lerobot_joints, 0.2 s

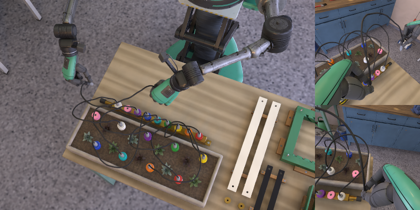R joints 122 52 -107 71 107 -62 42, 656 -280 217, -9 46 -88, 95 -23 -21, 0, tips 16 37 125, 16 52 126, 7 44 68, -10 41 61, -22 41 55. L joints 120 25 -99 68 123 -63 35, 599 -14 266, -38 -45 -81, -91 33 24, 0, tips 15 -39 125, 16 -55 126, 7 -44 68, -10 -41 61, -22 -40 55. Torso joints 206. Base. Camera 1035 269 1413, -31 -20 -93, -40 92 -7
{"right_j1.pos": 122.1, "right_j2.pos": 51.8, "right_j3.pos": -107.0, "right_j4.pos": 71.5, "right_j5.pos": 106.7, "right_j6.pos": -61.8, "right_j7.pos": 41.9, "right_grip.pos": 0, "right_thumb_x.pos": 15.7, "right_thumb_y.pos": 37.4, "right_thumb_z.pos": 124.5, "right_index_x.pos": 16.5, "right_index_y.pos": 52.2, "right_index_z.pos": 125.7, "right_middle_x.pos": 6.6, "right_middle_y.pos": 43.7, "right_middle_z.pos": 68.3, "right_ring_x.pos": -10.0, "right_ring_y.pos": 41.0, "right_ring_z.pos": 60.6, "right_little_x.pos": -21.8, "right_little_y.pos": 40.5, "right_little_z.pos": 54.6, "left_j1.pos": 120.2, "left_j2.pos": 25.0, "left_j3.pos": -98.8, "left_j4.pos": 67.8, "left_j5.pos": 122.9, "left_j6.pos": -62.7, "left_j7.pos": 34.7, "left_grip.pos": 0, "left_thumb_x.pos": 15.1, "left_thumb_y.pos": -39.2, "left_thumb_z.pos": 125.2, "left_index_x.pos": 16.0, "left_index_y.pos": -54.7, "left_index_z.pos": 126.4, "left_middle_x.pos": 6.5, "left_middle_y.pos": -44.1, "left_middle_z.pos": 68.1, "left_ring_x.pos": -9.6, "left_ring_y.pos": -41.2, "left_ring_z.pos": 60.5, "left_little_x.pos": -21.6, "left_little_y.pos": -39.9, "left_little_z.pos": 54.9, "t1.pos": 206.4, "forward.pos": 0.0, "left.pos": 0.0, "turn_left.pos": 0.0}

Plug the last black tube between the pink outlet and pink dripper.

{"right_j1.pos": 118.7, "right_j2.pos": 46.7, "right_j3.pos": -105.6, "right_j4.pos": 64.5, "right_j5.pos": 109.0, "right_j6.pos": -58.8, "right_j7.pos": 40.8, "right_grip.pos": 0, "right_thumb_x.pos": 15.4, "right_thumb_y.pos": 46.5, "right_thumb_z.pos": 121.7, "right_index_x.pos": 17.8, "right_index_y.pos": 42.5, "right_index_z.pos": 122.9, "right_middle_x.pos": 6.6, "right_middle_y.pos": 43.7, "right_middle_z.pos": 68.4, "right_ring_x.pos": -10.1, "right_ring_y.pos": 41.0, "right_ring_z.pos": 60.1, "right_little_x.pos": -20.9, "right_little_y.pos": 40.6, "right_little_z.pos": 54.0, "left_j1.pos": 116.4, "left_j2.pos": 15.5, "left_j3.pos": -97.4, "left_j4.pos": 56.7, "left_j5.pos": 123.3, "left_j6.pos": -60.6, "left_j7.pos": 33.0, "left_grip.pos": 0, "left_thumb_x.pos": 15.8, "left_thumb_y.pos": -48.1, "left_thumb_z.pos": 122.2, "left_index_x.pos": 17.9, "left_index_y.pos": -42.9, "left_index_z.pos": 122.7, "left_middle_x.pos": 6.5, "left_middle_y.pos": -43.3, "left_middle_z.pos": 68.8, "left_ring_x.pos": -9.7, "left_ring_y.pos": -41.2, "left_ring_z.pos": 60.5, "left_little_x.pos": -21.3, "left_little_y.pos": -39.9, "left_little_z.pos": 55.0, "t1.pos": 208.0, "forward.pos": 0.0, "left.pos": 0.0, "turn_left.pos": 0.0}
